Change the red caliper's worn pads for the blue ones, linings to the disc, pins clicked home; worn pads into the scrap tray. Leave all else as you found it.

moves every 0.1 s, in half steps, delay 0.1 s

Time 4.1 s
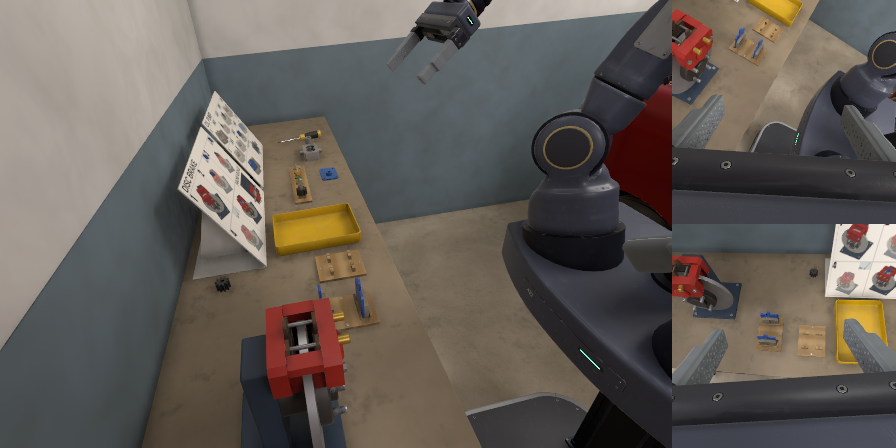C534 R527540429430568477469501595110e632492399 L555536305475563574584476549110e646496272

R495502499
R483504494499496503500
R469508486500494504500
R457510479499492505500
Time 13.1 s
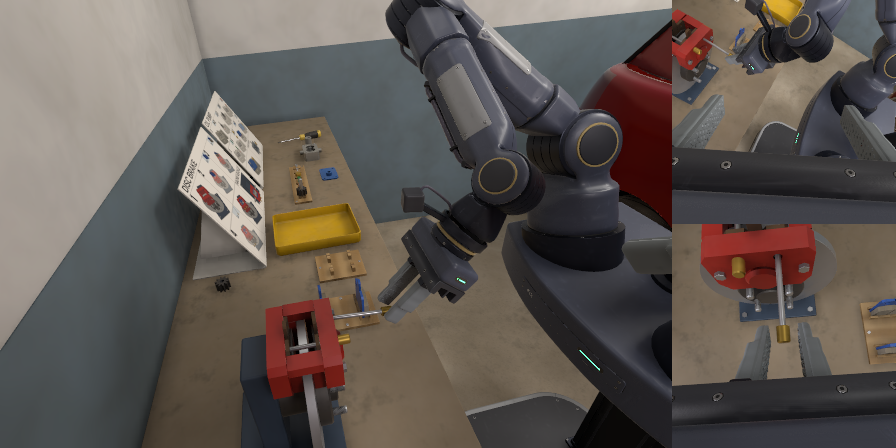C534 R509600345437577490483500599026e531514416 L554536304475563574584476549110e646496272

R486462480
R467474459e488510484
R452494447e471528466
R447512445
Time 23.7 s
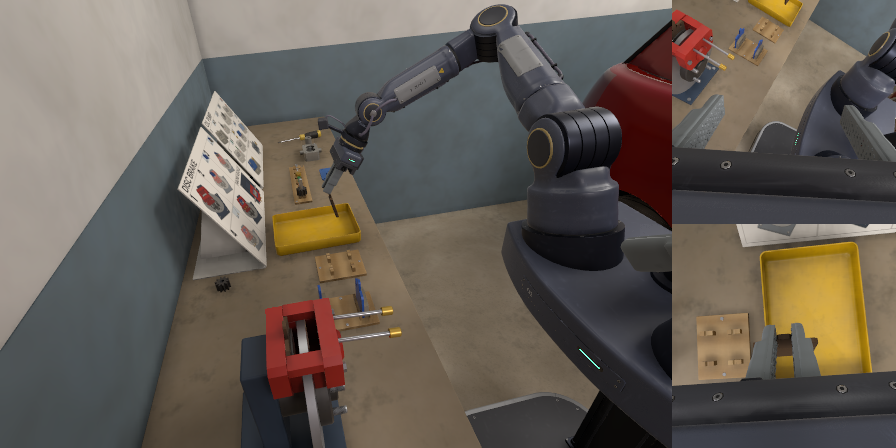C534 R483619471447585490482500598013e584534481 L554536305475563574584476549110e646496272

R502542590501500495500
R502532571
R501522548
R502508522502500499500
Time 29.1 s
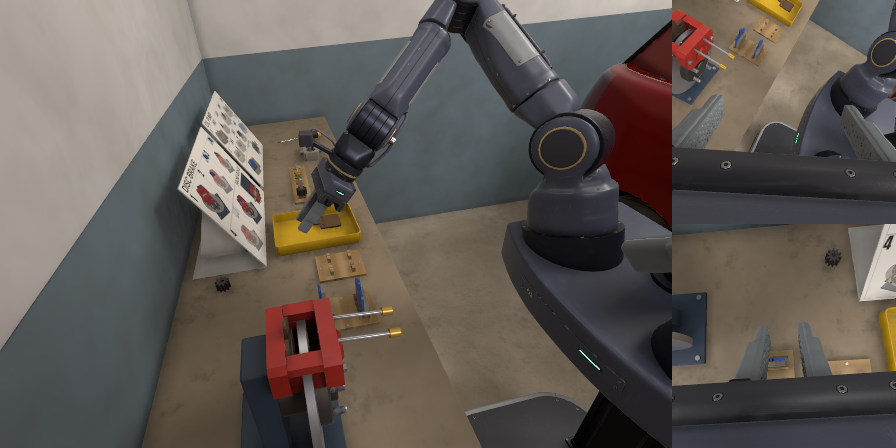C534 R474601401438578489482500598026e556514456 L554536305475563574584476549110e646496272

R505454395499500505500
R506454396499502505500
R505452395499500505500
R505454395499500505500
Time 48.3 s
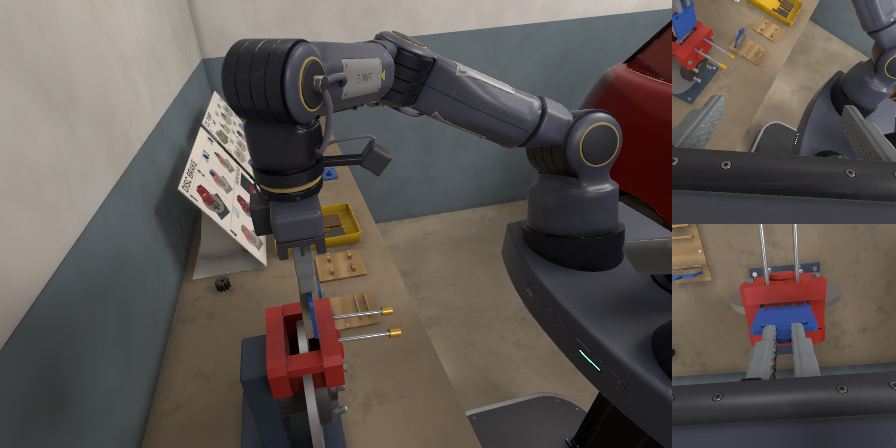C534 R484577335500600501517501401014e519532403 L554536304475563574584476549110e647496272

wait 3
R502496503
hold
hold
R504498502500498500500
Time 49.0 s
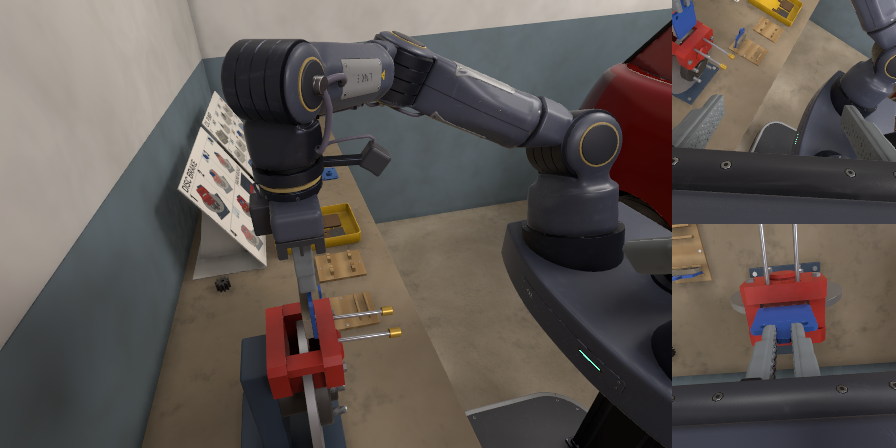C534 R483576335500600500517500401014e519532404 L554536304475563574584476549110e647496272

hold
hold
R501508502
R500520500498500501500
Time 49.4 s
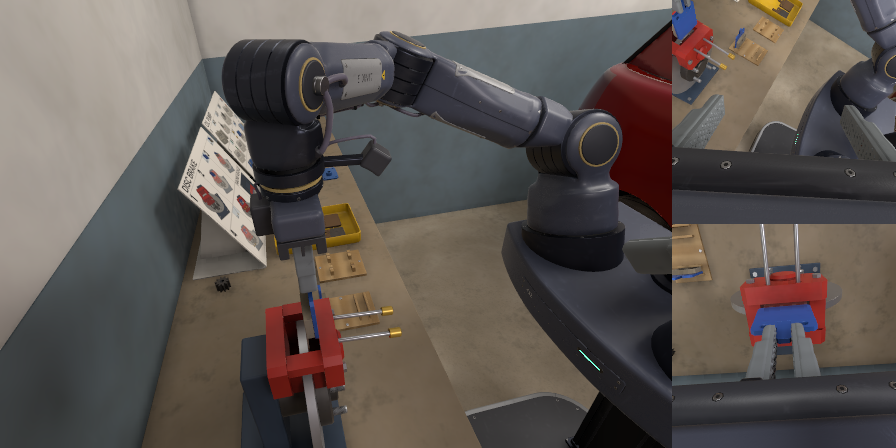C534 R484577335500600500517500402014e519532404 L554536304475563574584476549110e647496272

R501526502
R504524502
R504524502
R504524502
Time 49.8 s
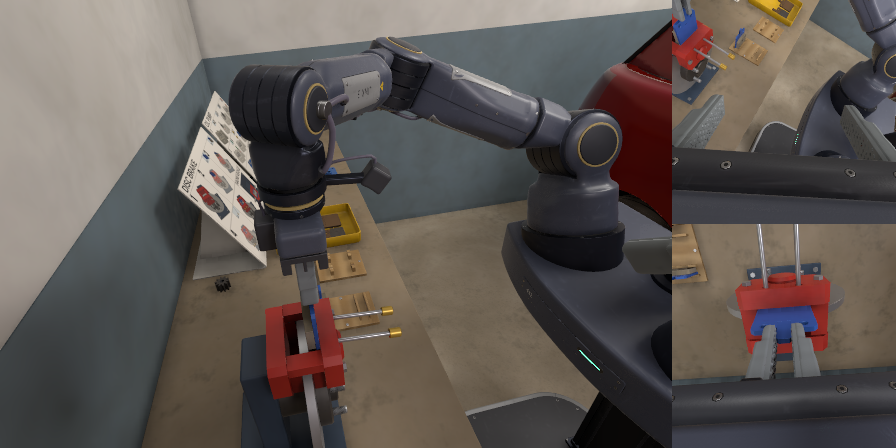C534 R484582335500600500517500402014e518534405 L554536304475563574584476549110e647496272

R503524501
R503526501
R503534501
R502540503
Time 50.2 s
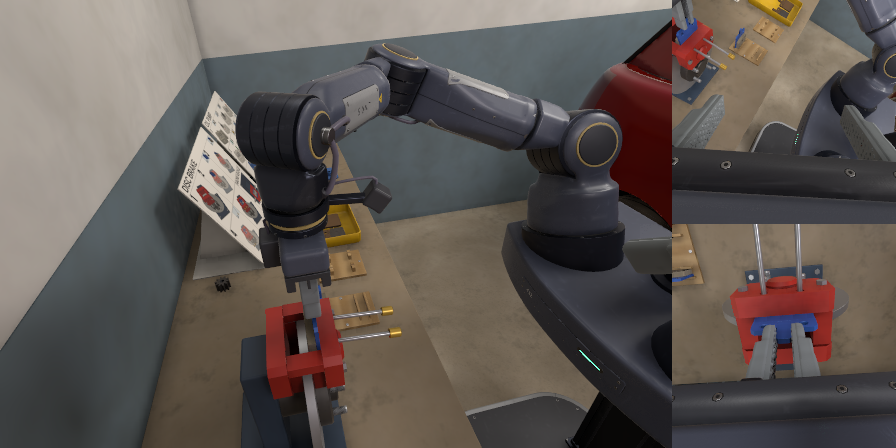C534 R484589335500600500517500402014e517537406 L554536304475563574584476549110e647496272

R502538503
R501528502
R503512501
hold
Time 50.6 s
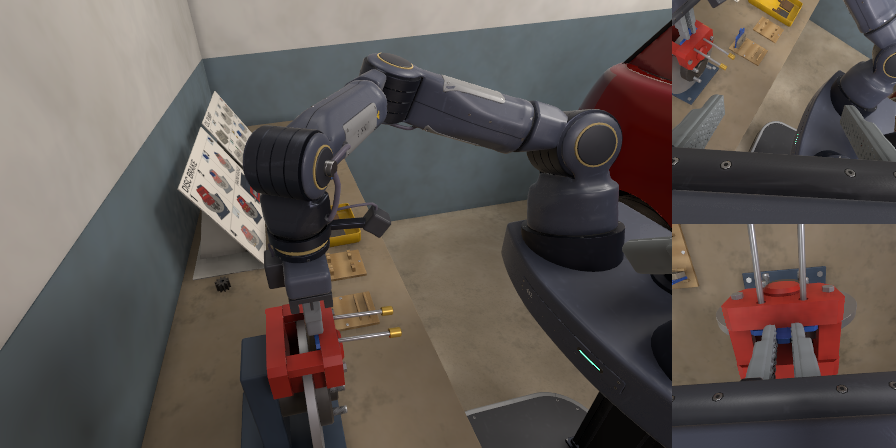C534 R484596335500600500517500402014e516540407 L554536304475563574584476549110e647496272

hold
hold
R501498502500500500513
hold
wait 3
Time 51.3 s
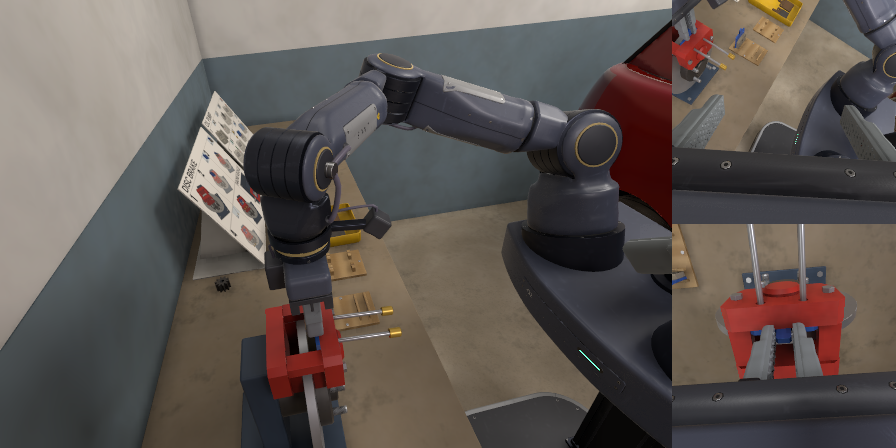C534 R484596335500600500517500402023e516540407 L554536304475563574584476549110e647496272

hold
R503494501500504500500
R503484501500514500500
R502472503500524500500
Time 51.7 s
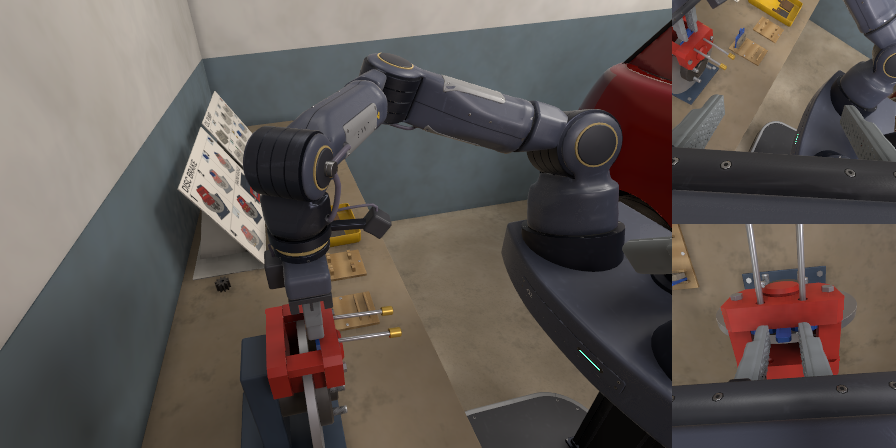C534 R484595335500600500515500401027e516540407 L554536304475563574584476549110e647496272

R502462503500532500500
R502460511499538503500
R502464520499540505500
R499472531497540506500
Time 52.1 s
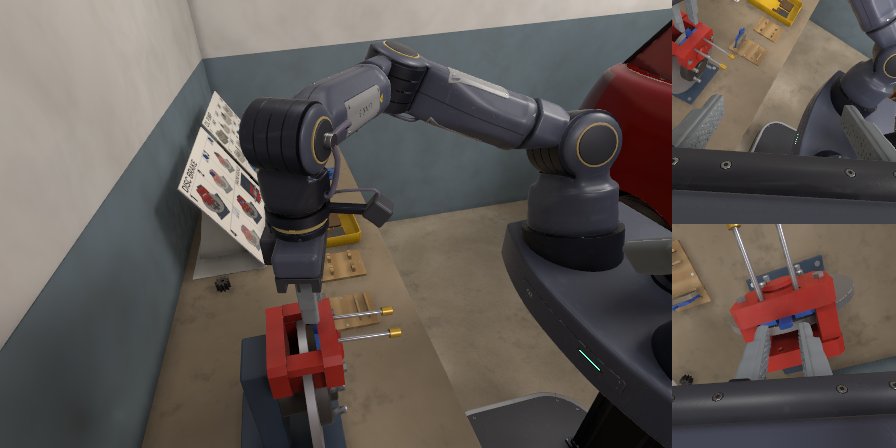C534 R484587337498600500487499401027e518534408 L554536304475563574584476549110e647496272

R500478535497540506500
R501480537497538506500
R502480538496538509500
R502484538496540509500
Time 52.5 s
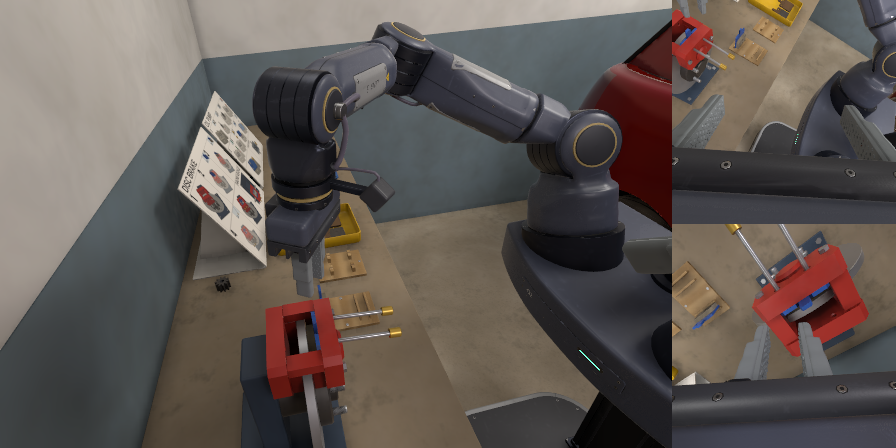C534 R484583343493600499463496407027e520530414 L554536304475563574584476549110e647496272

R501490537495540508500
R500496535495538508500e514490536
R500500535493538509500
R501506534493538509500
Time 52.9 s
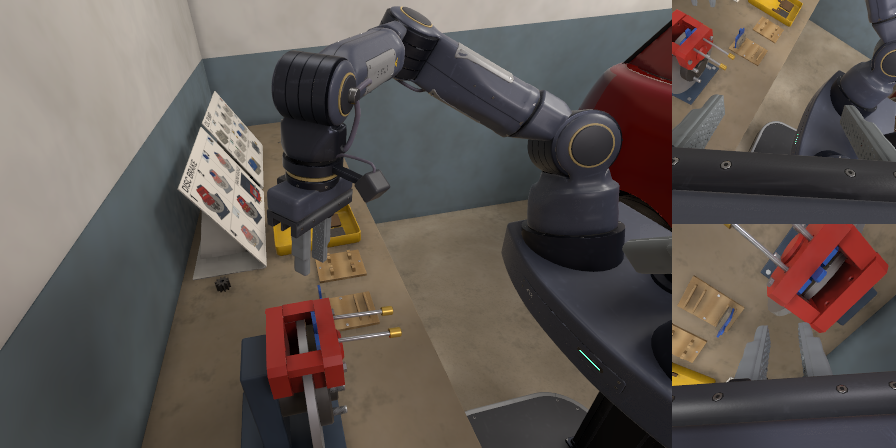C534 R483582351487599498439490422027e524526422 L554536304475563574584476549110e647496272

R501510534492538507500
R500514532491538508500
R500516532491538508500
R499518531491538508500
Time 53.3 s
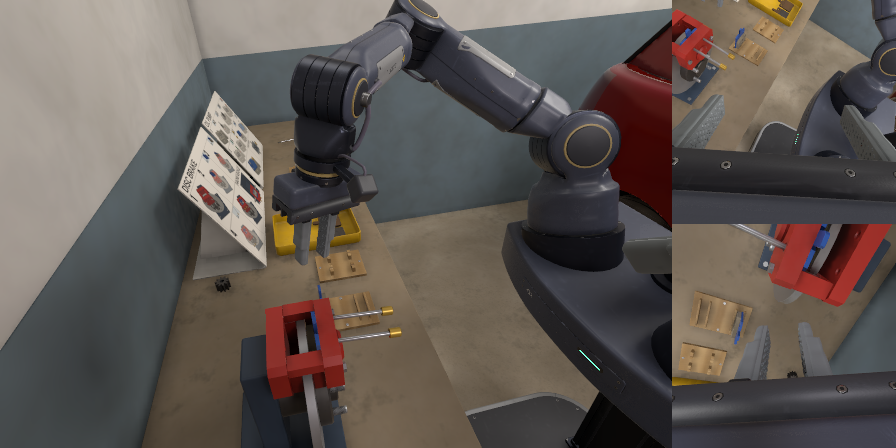C534 R483585358480598497420482443027e528523429 L554536304475563574584476549110e647496272

R499520531491538508500
R501524530490538506500
R501526530488538507500
R501528530488538507500
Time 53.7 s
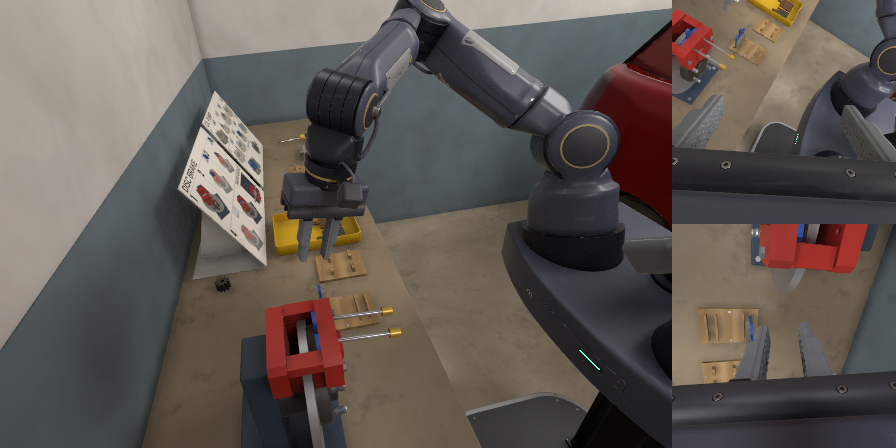C534 R483589364474597496409474468027e532521435 L554536305475563574584476549110e647496272

R501528530488536507500
R500528528486536508500
R500530528486538508500e512500521
R500530528485538506500
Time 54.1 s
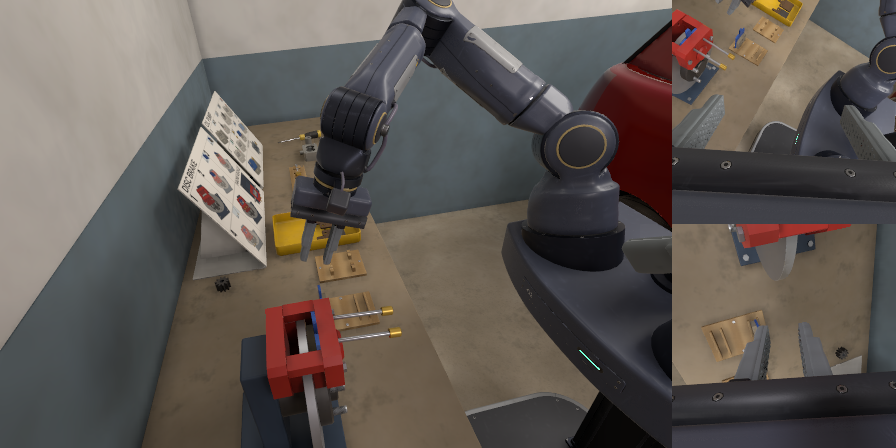C534 R482596370468594495405467497027e536520439 L554536305475563574584476549110e647496272

R500528528485536506500
R500528528485536506500
R502530527483536507500
R502532527483536507500
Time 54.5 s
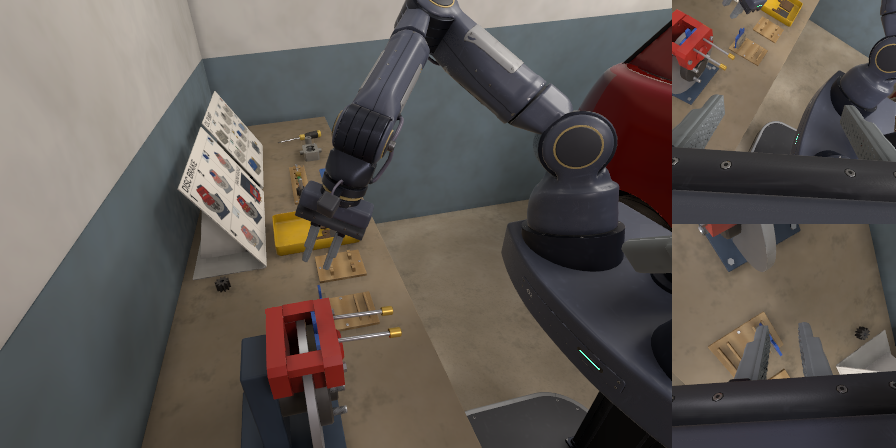C534 R482602375462592494410465526027e538519443 L554536305475563574584476549110e646496272

R501530525482536506500
R501530525482536506500e503510517
R501530525481534507500
R502532527481534507500
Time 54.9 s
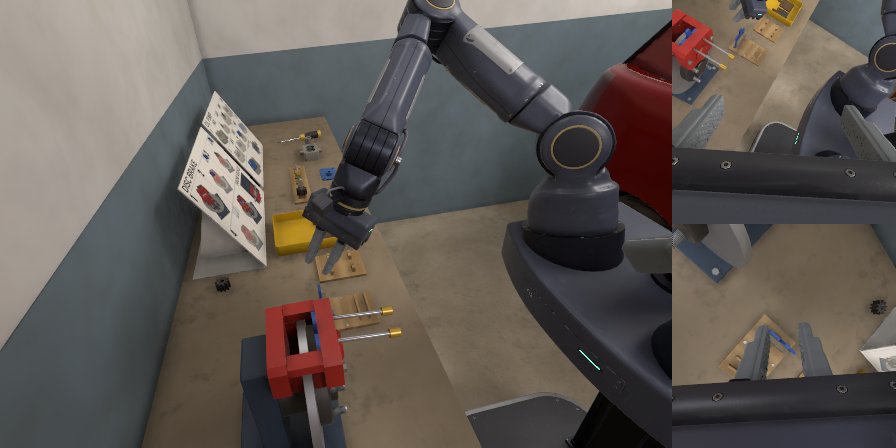C534 R482609381456590493422466552027e540520446 L554536305475563574584476549110e646496272

R501530525481536507500
R501532525481536507500
R500532523480534505500
R500532523478534506500
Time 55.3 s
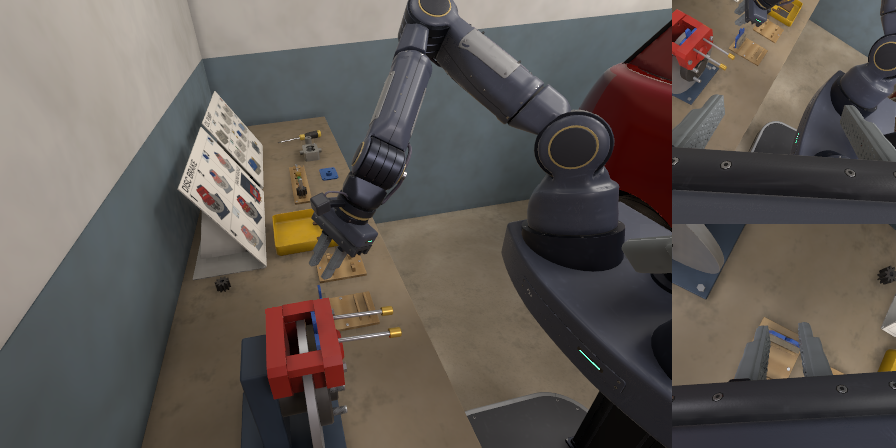C534 R482616386450586493440472574027e540523449 L554536305475563574584476549110e646496272

R502532522478534506500e498538532
R503530524478532506500
R501532525478532506500
R500530523478532506500
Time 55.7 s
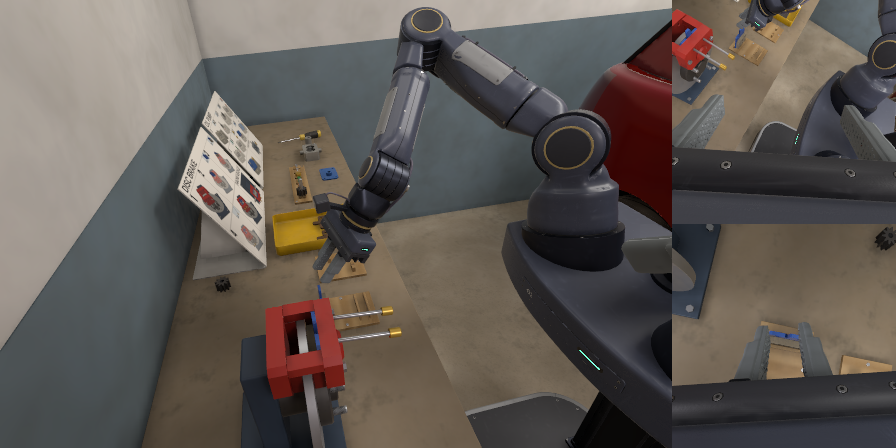C534 R482623391445583491460483590027e540530455 L554536305475563574584476549110e646496272

R499530522476532507500
R501526521478528506500
R502520515483520503500
R502512508490512503500
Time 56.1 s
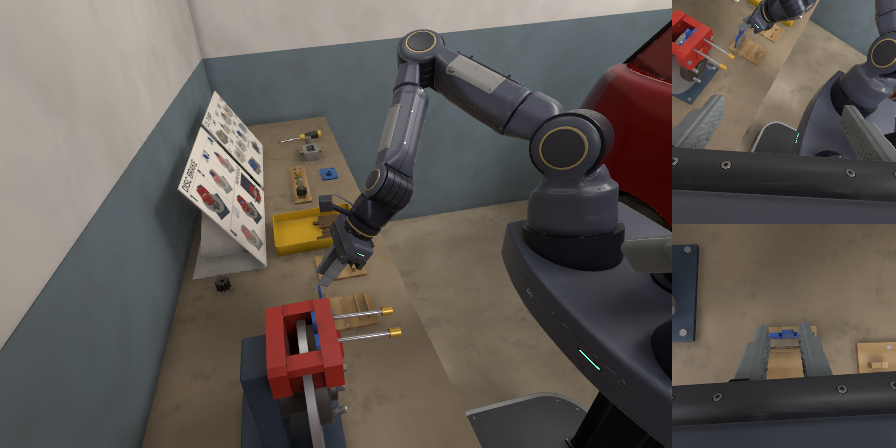C534 R481629395440580491481497598027e541540462 L554536305475563574584476549110e646496272

R502504503
R503500501500502500500
hold
hold
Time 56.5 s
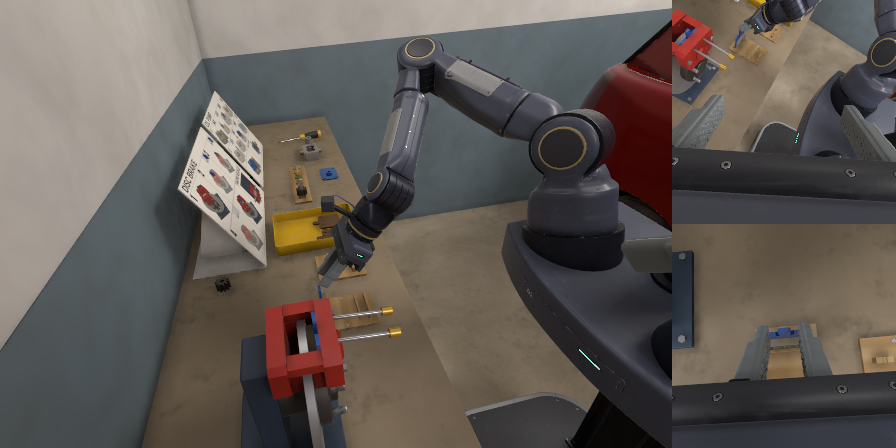C534 R481630396439579491485500599027e541544464 L554536305475563574584476549110e646496272

hold
hold
hold
R502498499
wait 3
R495510499500498500500
R486522496
R485526497500498500500
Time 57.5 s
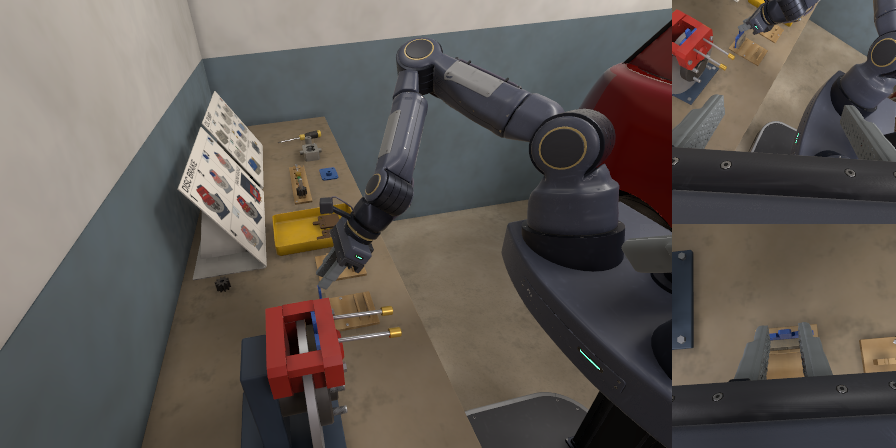C534 R480632395440579490484500599027e541544464 L554536305475563574584476549110e646496272

R488526500
R496522500
R499518498
hold
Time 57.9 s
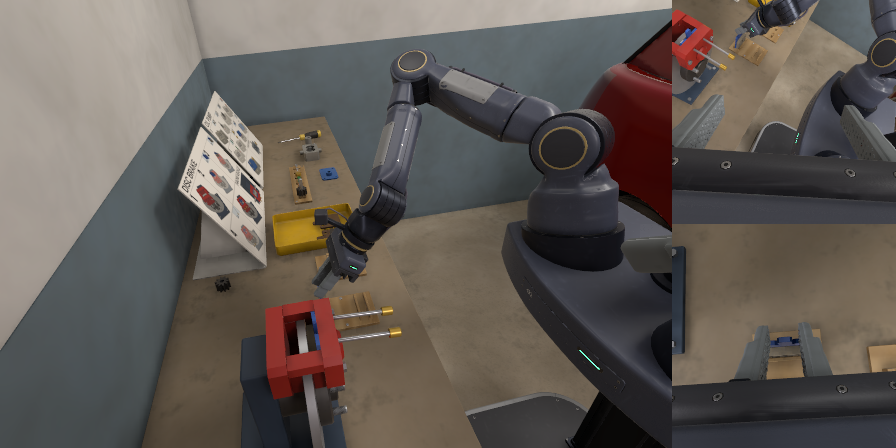C534 R478637395440579490483500599027e538550463 L554536305475563574584476549110e646496272

R503502501
hold
R503500501500498500474
hold
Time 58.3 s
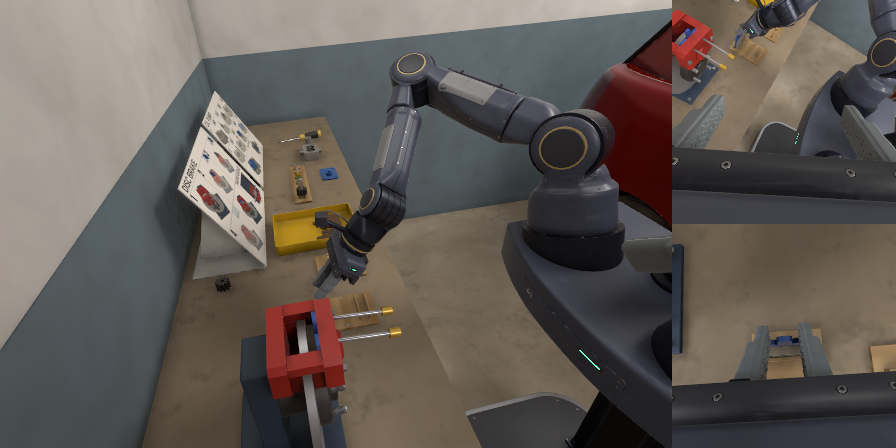C534 R478638395440579490483500599027e538551463 L554536305475563574584476549110e646496272

hold
hold
hold
hold
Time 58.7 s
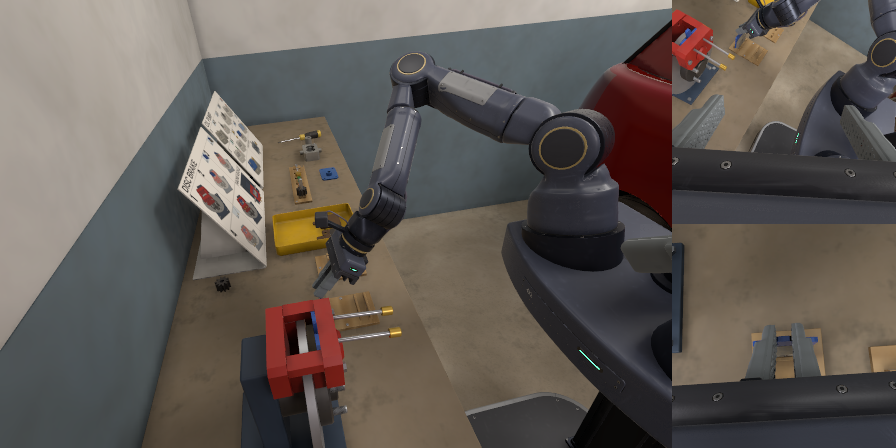C534 R478638395440579490483500598014e538551463 L554536305475563574584476549110e646496272

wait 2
R502474499e506486503
R501450497e511462498
R500426488
R500412477
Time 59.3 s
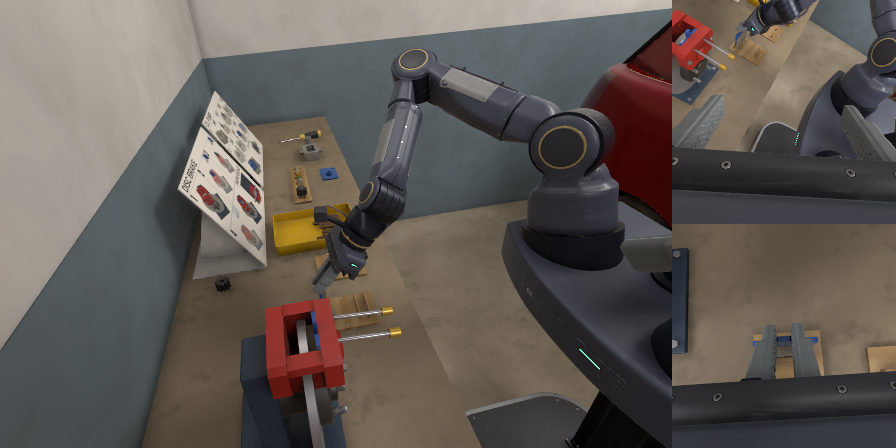C534 R478634395440579490483500599014e539547463 L554536305475563574584476549110e646496272

R499398466
R499394463e517424469
R498392462
R498394462
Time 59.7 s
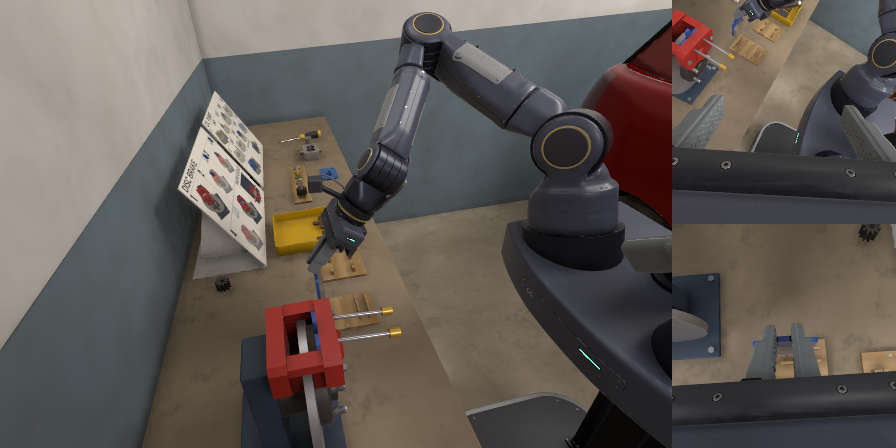C534 R478614389440579490483500598014e542531458 L554536305475563574584476549110e646496272

R497392460
R499394459e519452473
R498394453e511464471
R498400445e501472467
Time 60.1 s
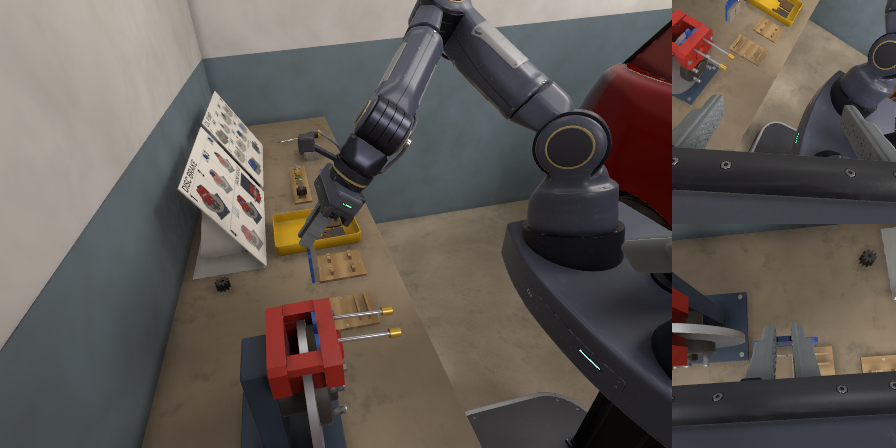C534 R477592381440579490483500598014e547518451 L554536305475563574584476549110e646496272

R496402435e490476459
R496408430e480482454
R495418421e470490446
R496434414
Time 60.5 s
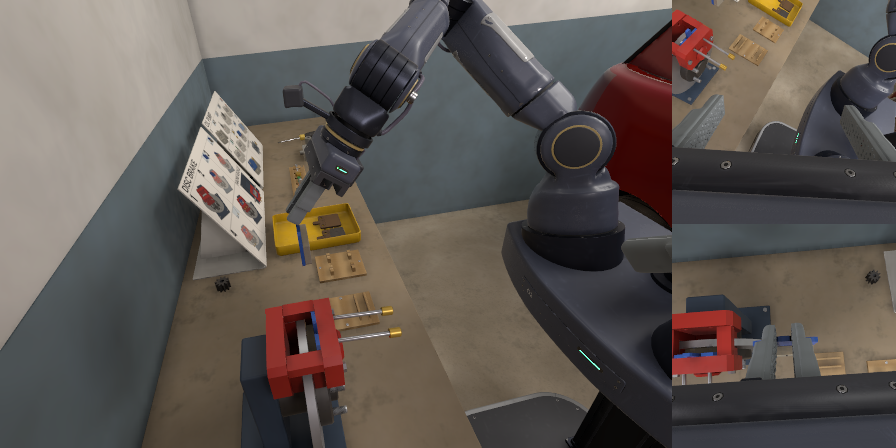C534 R476572367440579490483500598014e545513443 L554536305475563574584476549110e646496272

R495460401
R494494399
R495532405
R496554419
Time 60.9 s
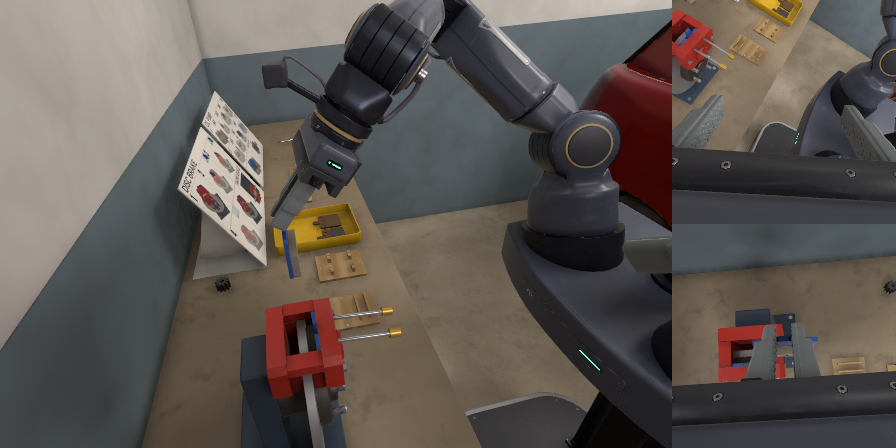C534 R474564348440579490483499598014e535514428 L554536304475563574584476549110e647496272

R498554441500498500500
R500538461e472528465
R502518483
hold
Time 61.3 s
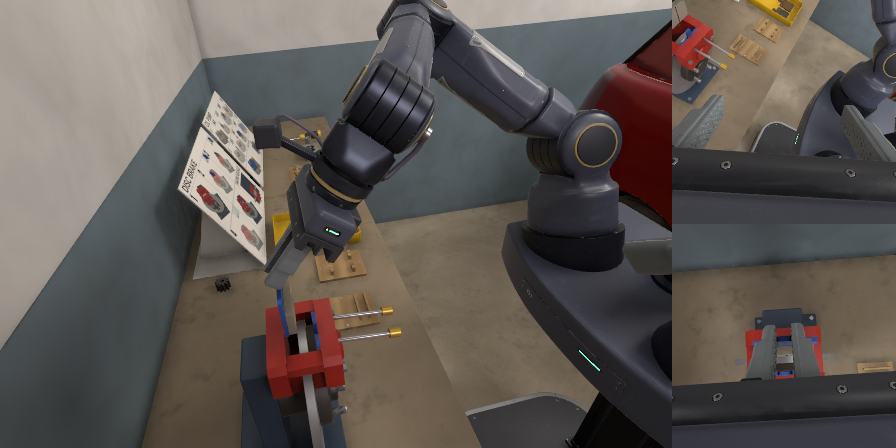C534 R473574334440579490482499598014e527519416 L554536304475563574584476549110e647496272

hold
hold
hold
hold
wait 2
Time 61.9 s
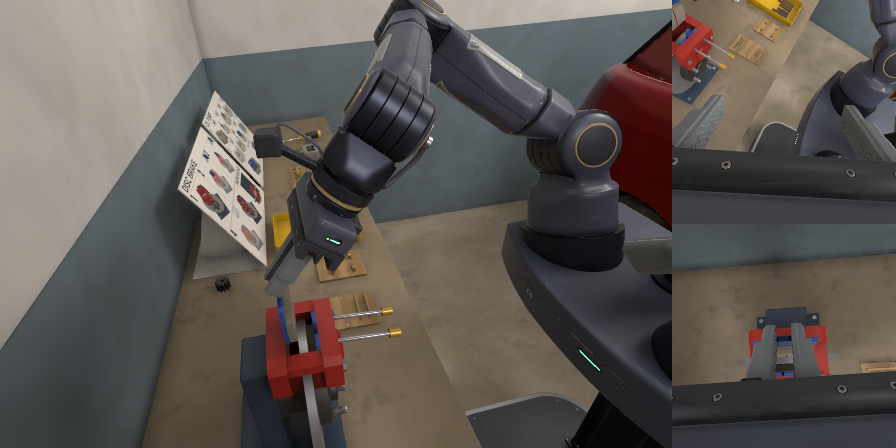C534 R473575333440579489482499598014e527520415 L554536304475563574584476549110e647496272

R502510503499502503500
R502520503
R501526502
R499524503
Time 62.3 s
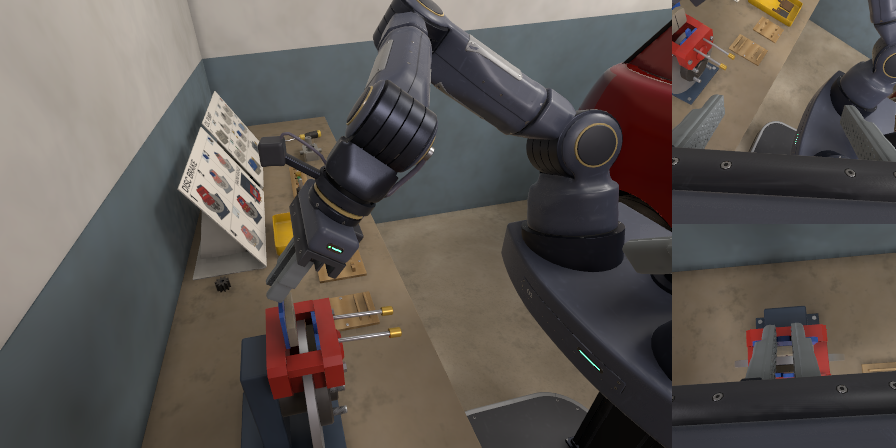C534 R473578334439579490483499598014e526521415 L554536304475563574584476549110e647496272

R499524503
R501524502
R501526502
R501528502
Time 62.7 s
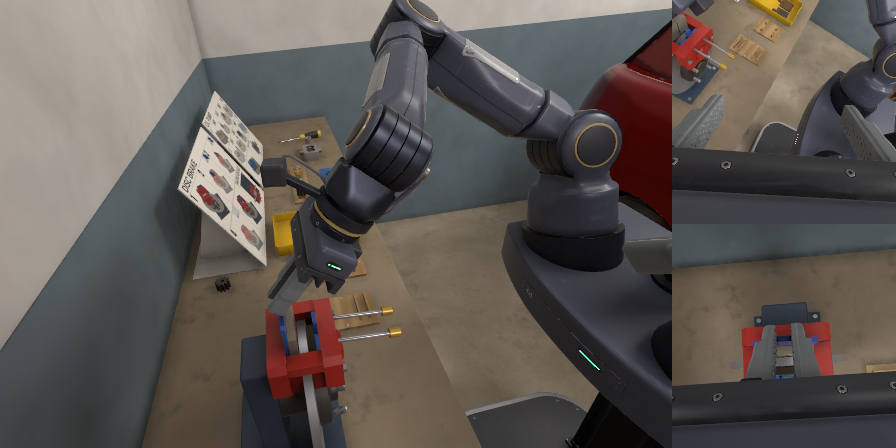C534 R473584334439579490483499599014e525523415 L554536304475563574584476549110e647496272

R501534502
R503540501
R503536501
R501528502
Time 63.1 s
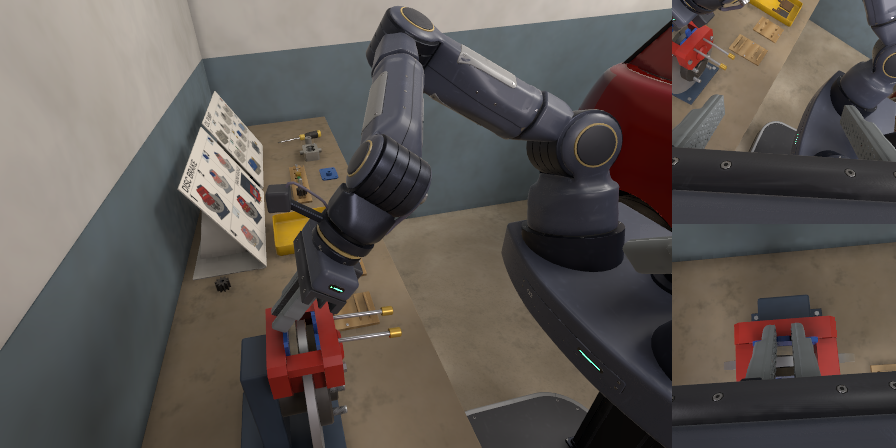C534 R473592333439579490483499598014e523525414 L554536304475563574584476549110e647496272

R501512502
hold
hold
R503498501500500500513
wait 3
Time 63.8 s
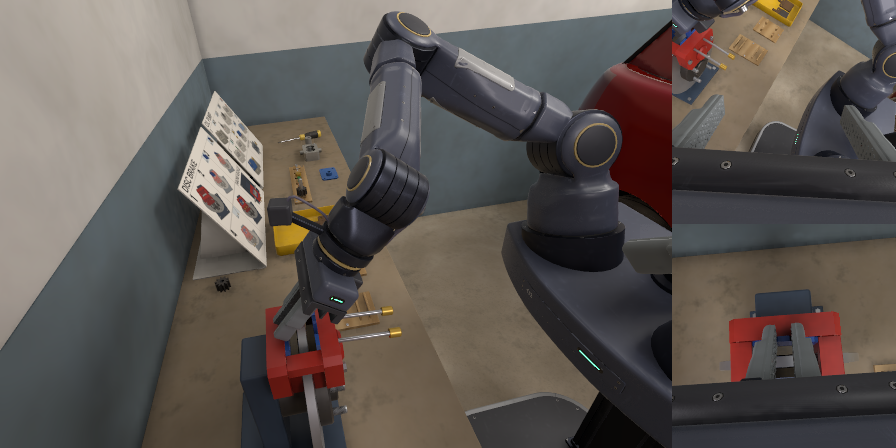C534 R473595333440579490483499598014e522527414 L554536304475563574584476549110e647496272

hold
hold
R502496503
R502478503
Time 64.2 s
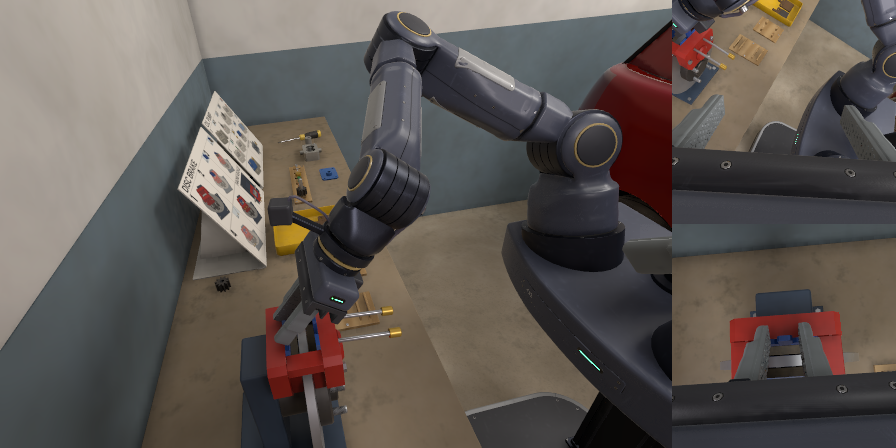C534 R473594333439579490483499598027e522527414 L554536304475563574584476549110e647496272

R506456503498500501474e509486507
R534444506e517474513
R566448510
R591466513501500502500
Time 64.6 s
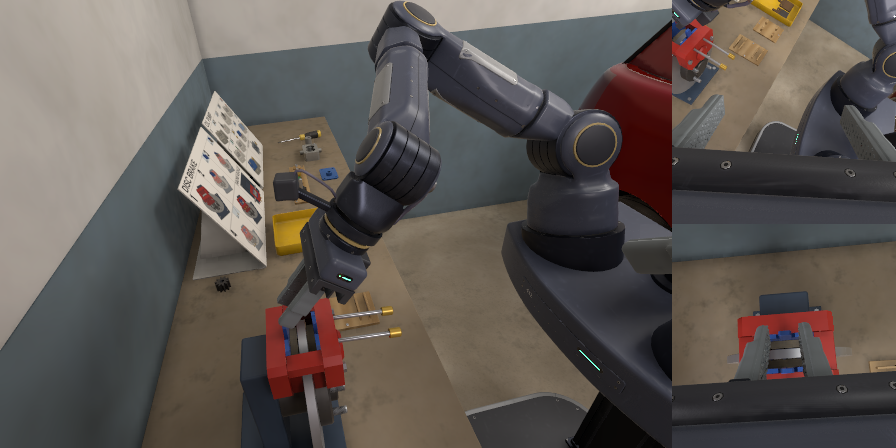C534 R477586334439579489483500598024e524524416 L554536304475563574584476549110e647496272

R600486513499500503500
R604508511e519476500
R604524511501502502500e510486489
R600534508501502502500e503490477
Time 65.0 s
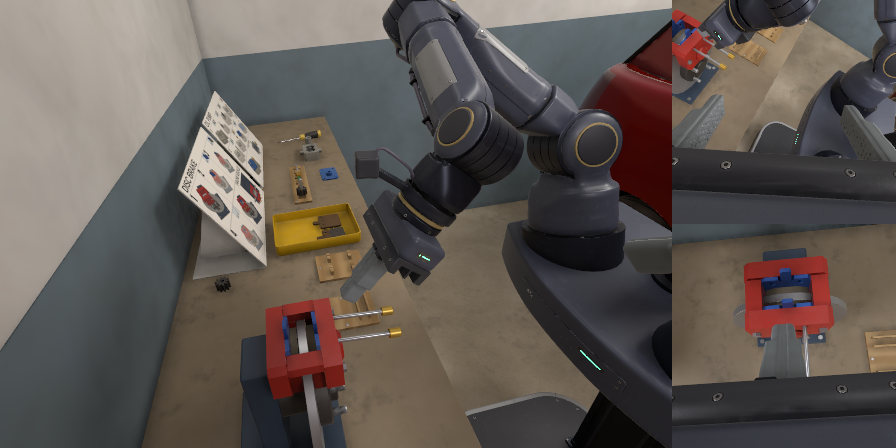C534 R498585336438577489483500598000e530516418 L554536304475563574584476549110e647496272

R596540506e497496467
R583550502500500500500
R566558498501500502500
R532554495
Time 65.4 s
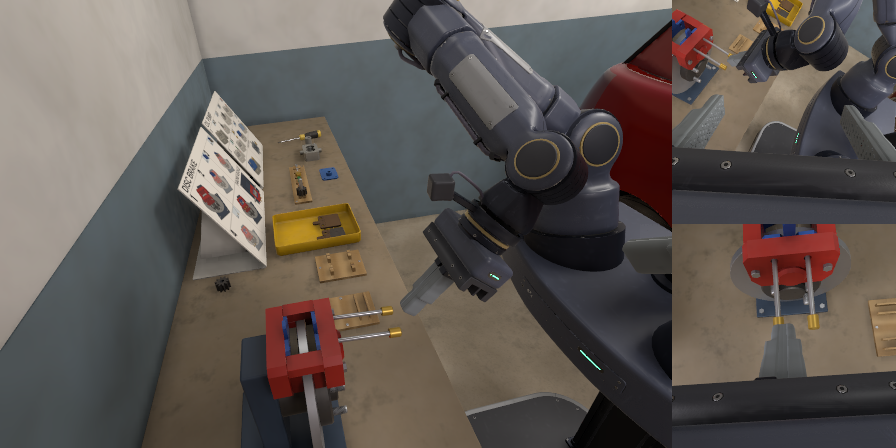C534 R516594337437577489483500599000e530515411 L554536304475563574584476549110e646496272

R502540496
R494524501
hold
hold
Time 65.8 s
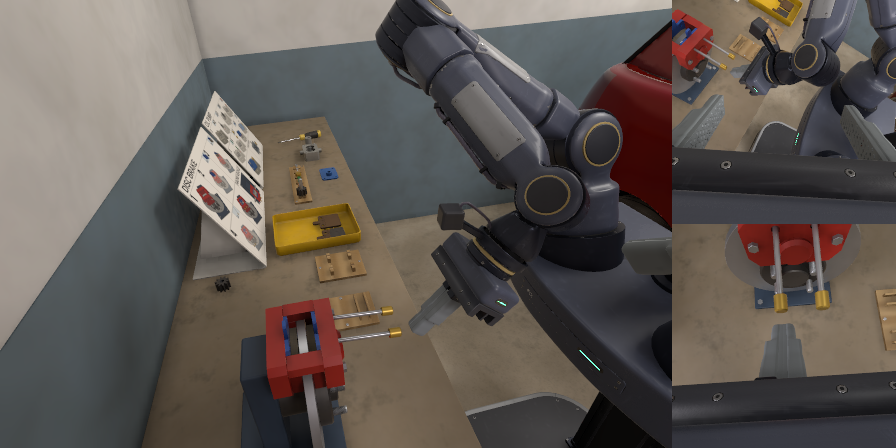C534 R517602336436576490483499599000e526519405 L554536304475563574584476549110e646496272

hold
R490500499
R477500497
R475500496
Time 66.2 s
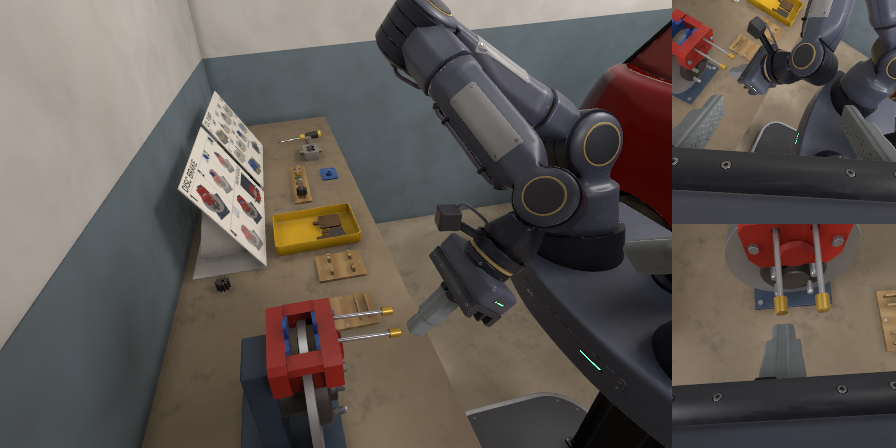C534 R516602336436577490483499599000e526519405 L554536304475563574584476549110e646496272

R475496496
R470494497e494508513
R467494496
R465496495
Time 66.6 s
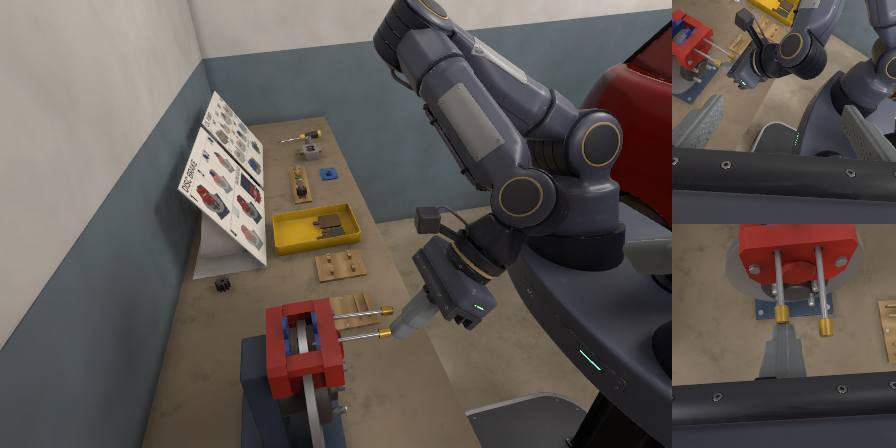C534 R510601335437577490483499599000e525520407 L554536304475563574584476549110e646496272

R462494495
R455494494
R450498494
R454500497
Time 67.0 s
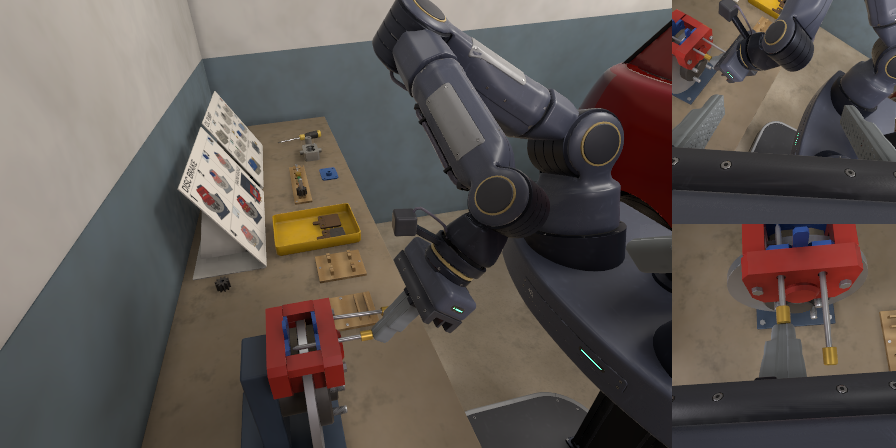C534 R504601333437577490483499599000e525522408 L555536304475563574584476549110e646496272

R460498498
R466498497
R470498497
hold
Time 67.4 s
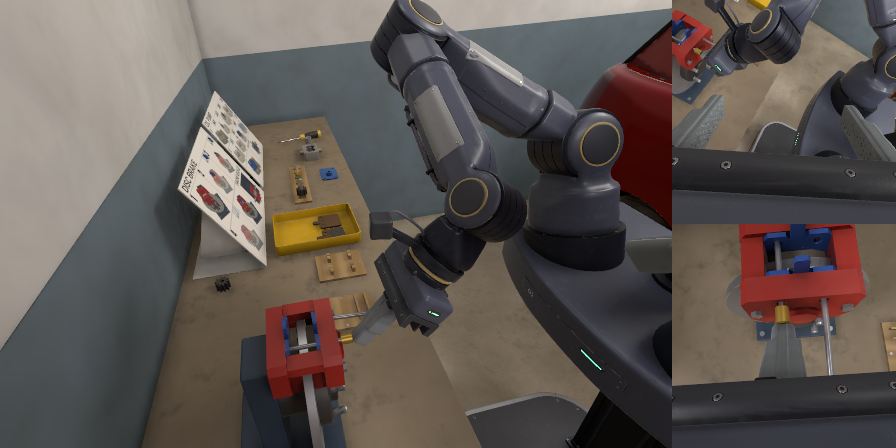C534 R498601333437577490483499599000e524523409 L555536304475563574584476549110e646496272

R487498501
hold
hold
R509500504
R536500509e503496498
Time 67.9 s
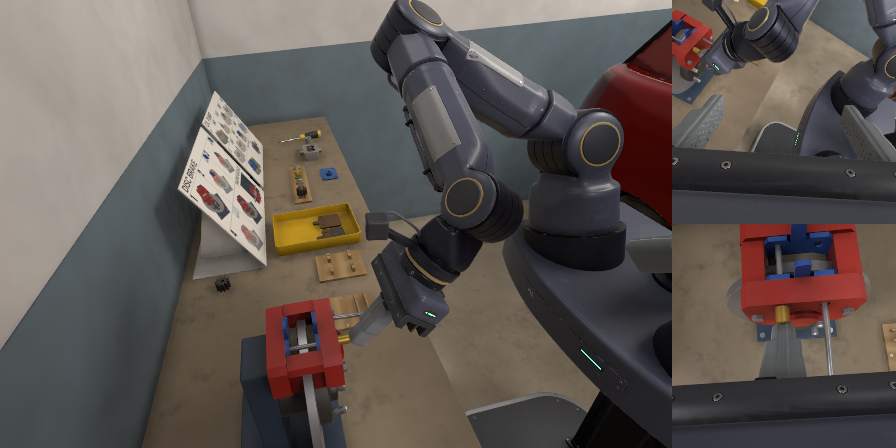C534 R497600333437577490483499599000e524523409 L555536304475563574584476549110e646496272

R573500513e506490494
R596496520e510482489
R587498537
R558502552500500500500
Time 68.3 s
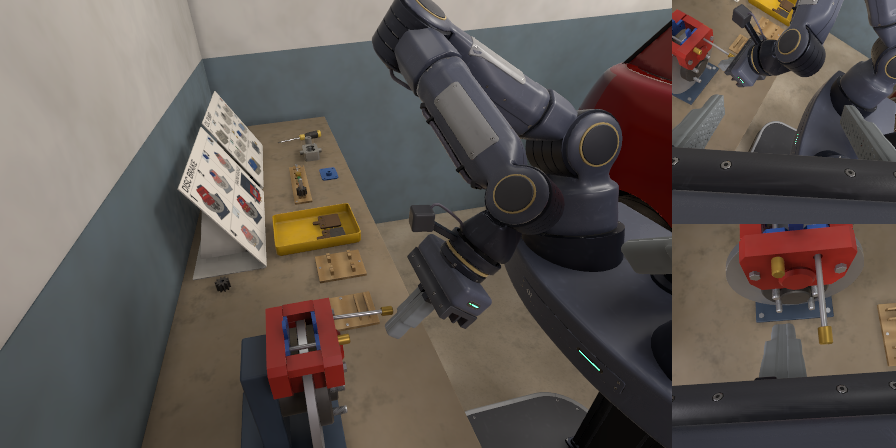C534 R512600336436576489483500599000e525521408 L554536304475563574584476549110e646496272

R524504553
R502504547
R496502528
hold
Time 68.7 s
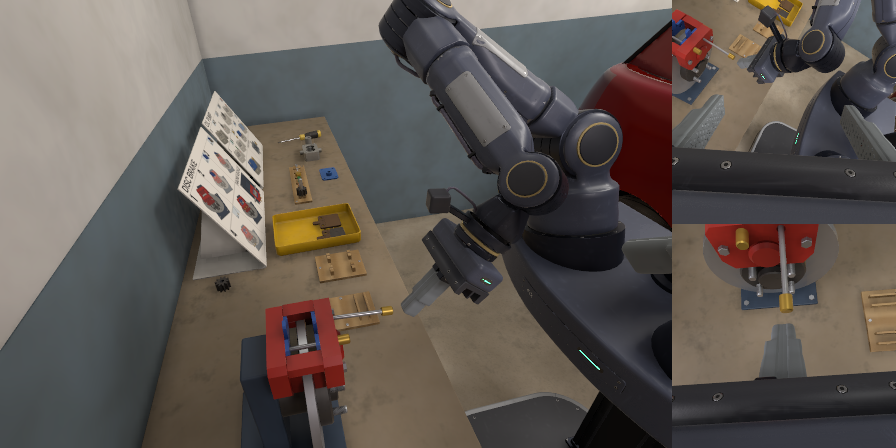C534 R516601346436576489483500599000e528517414 L554536304475563574584476549110e646496272

R501498502
hold
hold
R490500499
R479502496
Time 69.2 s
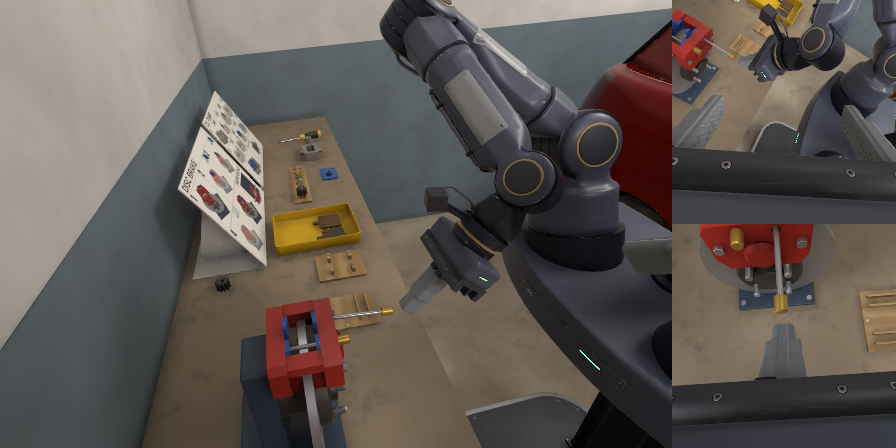C534 R516601346437577489483500599000e529517415 L554536304475563574584476549110e646496272

R475500496
R476498498
R470494497498500501500
R467494496e495510512
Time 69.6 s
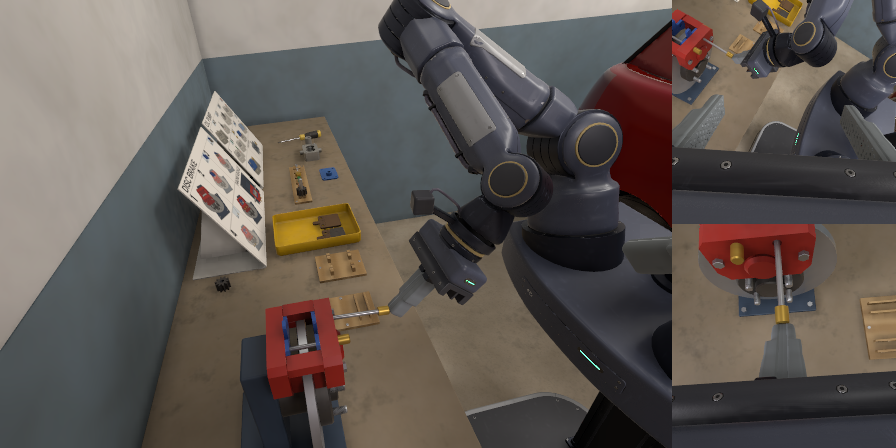C534 R511602345437577490483499599000e528518416 L554536304475563574584476549110e646496272

R465494495
R460494496
R455496494
R450498494
